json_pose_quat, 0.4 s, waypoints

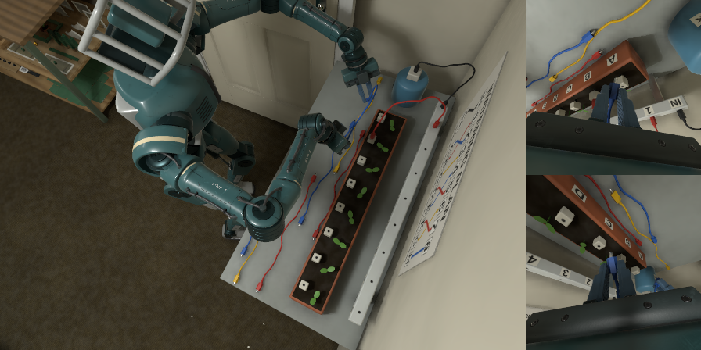R 527 -118 1002, 48 15 -86, -52 84 -14, 14. L 630 68 959, 29 -45 -85, 96 19 22, 14. Base. Camera 389 -638 2026, -11 39 -92, 99 -4 -13
{"right": {"position": [0.527, -0.118, 1.002], "rotation": [0.262, -0.279, 0.924, 0.001], "gripper": 0.014}, "left": {"position": [0.630, 0.068, 0.959], "rotation": [0.267, 0.631, 0.724, -0.078], "gripper": 0.014}, "base": [0.000, 0.000, 0.000]}

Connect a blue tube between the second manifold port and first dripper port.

{"right": {"position": [0.630, -0.132, 1.015], "rotation": [0.384, -0.190, 0.903, 0.033], "gripper": 0.000}, "left": {"position": [0.652, 0.041, 0.968], "rotation": [0.363, 0.517, 0.760, -0.153], "gripper": 0.000}}
